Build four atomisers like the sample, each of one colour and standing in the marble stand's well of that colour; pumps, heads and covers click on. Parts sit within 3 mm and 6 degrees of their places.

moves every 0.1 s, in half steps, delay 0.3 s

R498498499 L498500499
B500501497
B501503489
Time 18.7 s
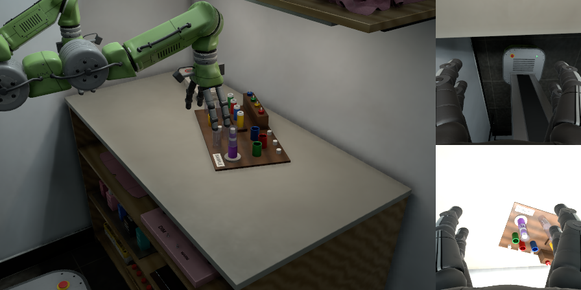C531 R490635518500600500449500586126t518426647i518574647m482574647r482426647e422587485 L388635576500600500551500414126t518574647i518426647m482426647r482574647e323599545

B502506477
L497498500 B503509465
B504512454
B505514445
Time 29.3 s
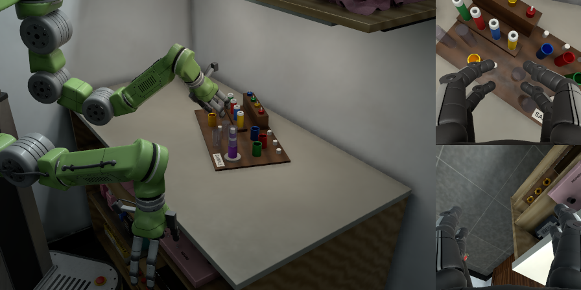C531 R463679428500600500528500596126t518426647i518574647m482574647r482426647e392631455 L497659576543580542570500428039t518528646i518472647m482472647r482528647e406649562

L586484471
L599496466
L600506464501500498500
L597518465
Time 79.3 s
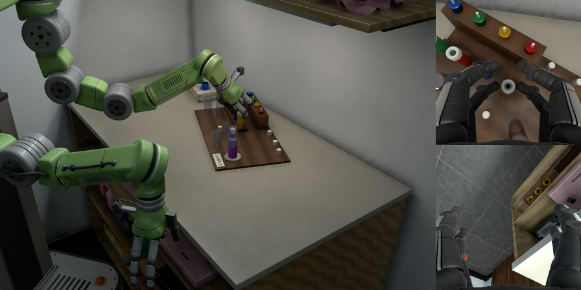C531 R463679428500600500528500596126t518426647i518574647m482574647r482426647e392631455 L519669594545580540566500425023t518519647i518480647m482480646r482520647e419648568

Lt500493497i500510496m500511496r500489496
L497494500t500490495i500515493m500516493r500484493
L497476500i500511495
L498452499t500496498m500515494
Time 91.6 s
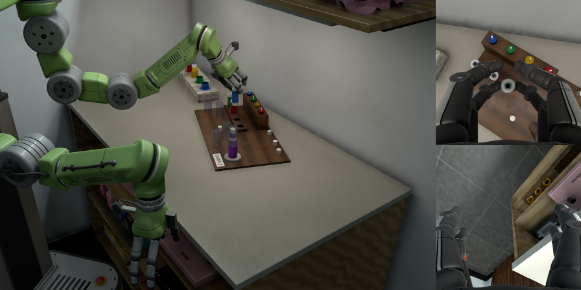C531 R463679428500600500528500596126t518426647i518574647m482574647r482426647e392631455 L512651613545580540566500425014t518515647i518485646m482482647r482518647e419641577

L440490600500500500500m500507498
L438496599r500492497
L438500599m500508497
L438508599r500491497
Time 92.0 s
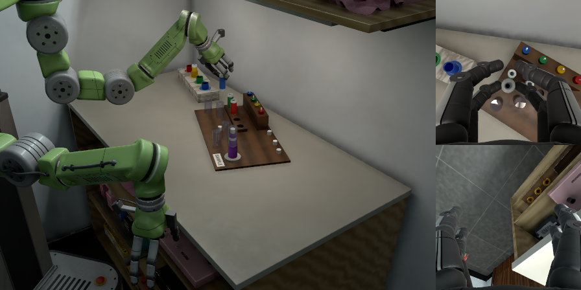C531 R463679429500600500528500596126t518426647i518574647m482574647r482426647e392631455 L502647631545580540566500425014t518515647i518485646m482483647r482518648e415642584

L442514594m500509497
L454522573r500491497
L469524549m500510497
L484518523r500490496
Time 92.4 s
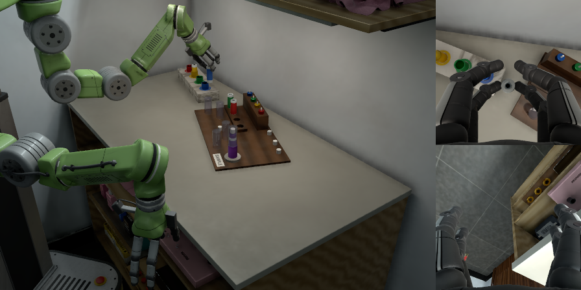C531 R463679429500600500528500596126t518426647i518574647m482574647r482426647e392631455 L490648652545580539566500425014t518515647i518485646m482483647r482517647e409642592

Lm500510496
Lm500511496
Lr500489496
hold
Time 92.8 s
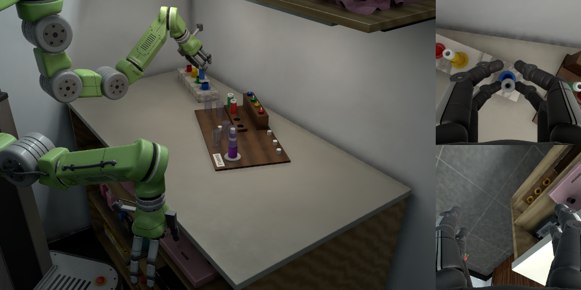C531 R463679429500600500528500596126t518426647i518574647m482574647r482426647e392631455 L483653663545580539566500425014t518515647i518485646m482483647r482517647e406644596

L499498502m500512496
L509498509r500488496
L517500515
L515502511
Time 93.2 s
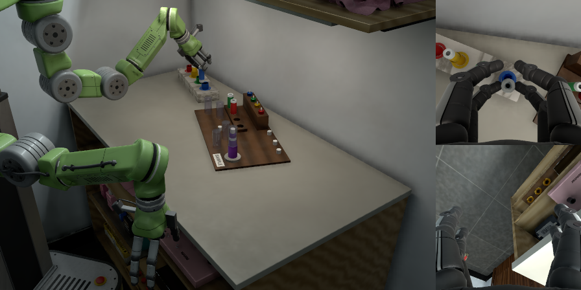C531 R463679429500600500528500596126t518426647i518574647m482574647r482426647e392631455 L483653663545580540566500425014t518515647i518485646m482483647r482517647e406644596

L505504506m500513495r500487495
L500510503
L497518500
L497538498m500514495r500486495
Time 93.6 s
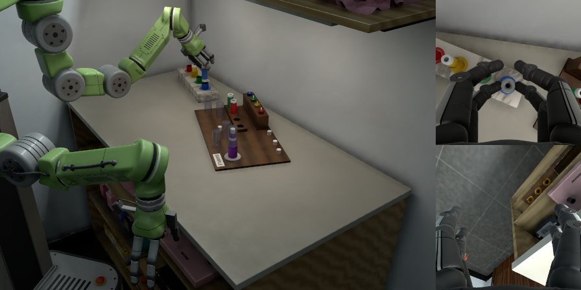C531 R463679429500600500528500596126t518426647i518574647m482574647r482426647e392631455 L486653666545580540566500425014t518515647i518485646m482483647r482517647e408643598

L497552498
L498546499
L498526499r500485495
Lm500515494
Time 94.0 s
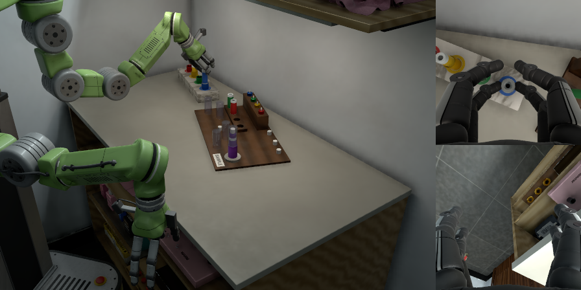C531 R463679429500600500528500596126t518426647i518574647m482574647r482426647e392631455 L486659666545580540566500425014t518515647i518485646m482483647r482517647e407645597

hold
Lr500485494
Lm500516494r500484494
Lt500503500i500497500m500512494r500487494
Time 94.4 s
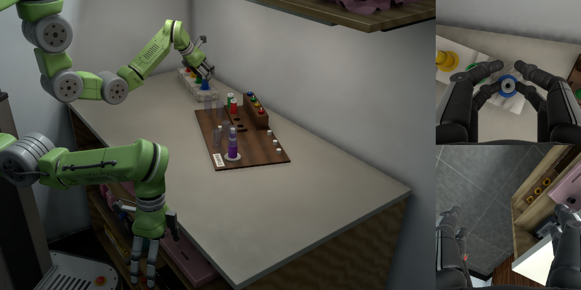C531 R463679429500600500528500596126t518426647i518574647m482574647r482426647e392631455 L486664666545580540566500425014t518515647i518485646m482483647r482517647e406648596

L498498499t500508500i500491500m500506495r500494495
Lt500508500m500505495r500495495
Lm500504497r500497496
Lm500502498r500498498
Lm500501499r500499499
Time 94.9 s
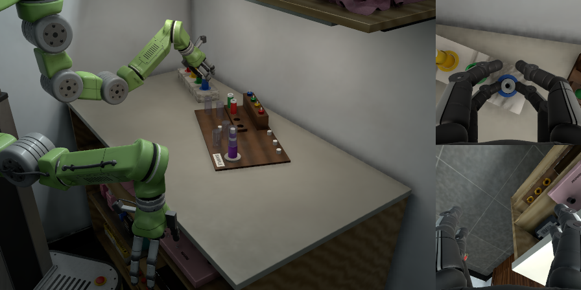C531 R463679429500600500528500596126t518426647i518574647m482574647r482426647e392631455 L486665666545580540566500425020t518519647i518482646m482483646r482517646e406648596

Lm500500499r500499500
Lm500499500r500500501
Lm500498501r500501501
Lm500498502r500502501
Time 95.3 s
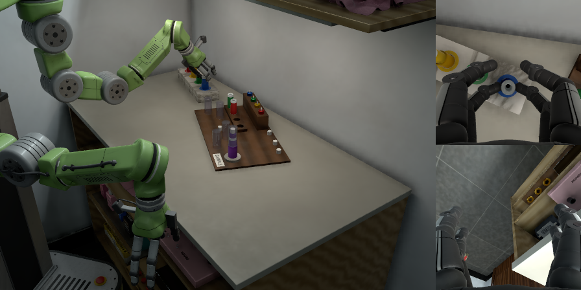C531 R463679429500600500528500596126t518426647i518574647m482574647r482426647e392631455 L486665666545580540566500425031t518524647i518476646m482482644r482518644e406648596

Lm500496502r500504501
Lm500496502r500504502
L498494499r500504501
L498478499
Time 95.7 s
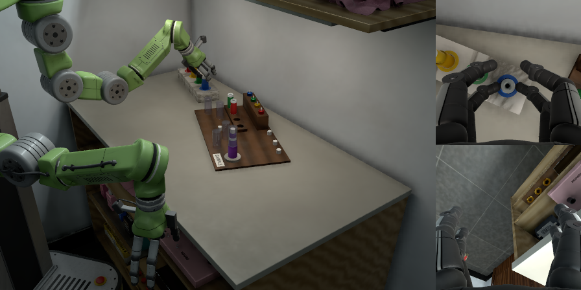C531 R463679429500600500528500596126t518426647i518574647m482574647r482426647e392631455 L486665666545580540566500425031t518524647i518476646m482480645r482519645e406648596

L499458494
L512444474
L529446447
L542462425
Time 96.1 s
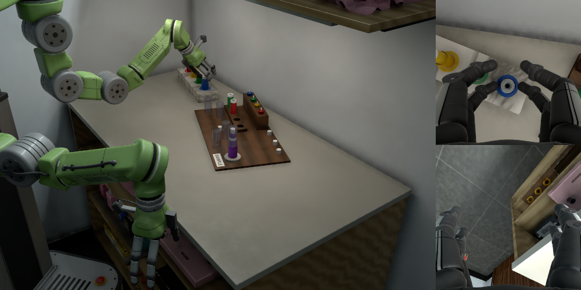C531 R463679429500600500528500596126t518426647i518574647m482574647r482426647e392631455 L486663666545580540566500425032t518524647i518476646m482477647r482523646e406648596

L549482412
L553498407
L551504409
L551510409
